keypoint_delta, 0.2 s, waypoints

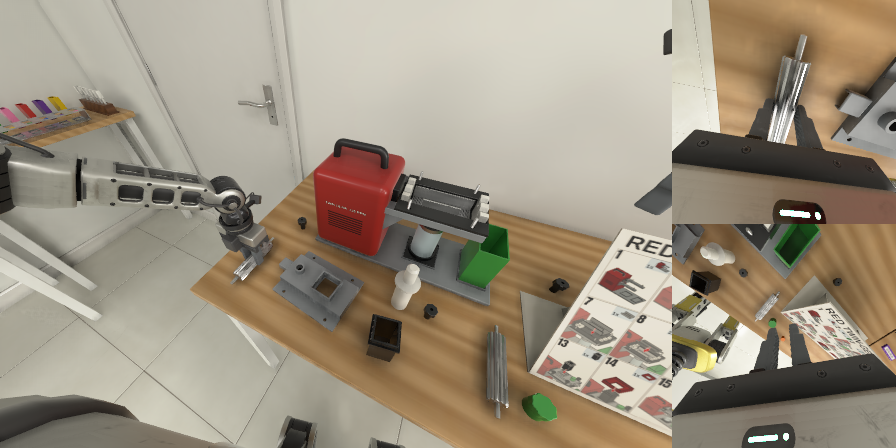R 359 155 195, 0 100 -1, 87 0 48, 16. L -222 487 361, 0 100 0, 89 0 -45, 30. Base. Head 11 45. Camera 512, 0 71 71, 100 0 0

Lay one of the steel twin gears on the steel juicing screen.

L500500501491500505510500495 B500500500
